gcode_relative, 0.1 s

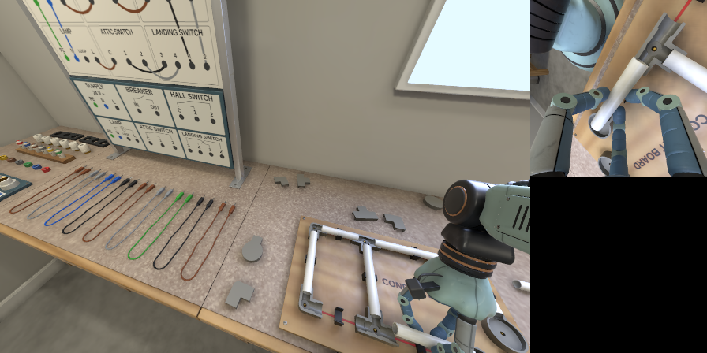R 188 -62 57, -49 6 -87, 86 -12 -49, 22, tips 0 -22 146, 15 10 144, -15 9 145. Base. Camera 87 224 483, 75 12 -65, 16 -99 0

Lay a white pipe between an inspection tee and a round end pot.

G91 G1 X-0.4 Y0.0 Z0.0 A0.0 B0.0 C0.0 S6.9
